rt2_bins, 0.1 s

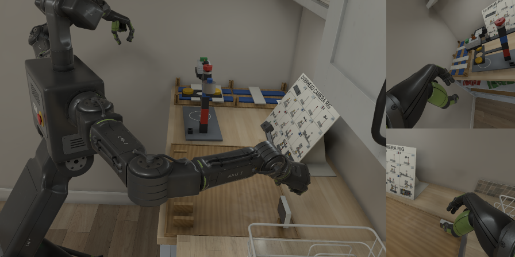R 487 -525 1047, 27 47 -84, 88 -47 2, 31, tips 15 25 124, 24 70 125, 6 70 125, -10 41 66, -22 39 59. L 371 377 1249, 17 3 -99, -98 -8 -17, 31, tips 15 -24 124, 23 -70 125, 6 -69 125, -10 -40 66, -21 -39 59. Base. Camera -238 -1120 1667, 49 74 -46, 85 -53 5

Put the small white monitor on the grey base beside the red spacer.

0 130 126 119 131 128 127 170 128 128 128 128 128 128 128 128 128 128 128 128 128 128 128 128 128 128 128 128 128 173 128 128 128 128 128 128 128 128 128 128 128 128 128 128 128 128 128 128
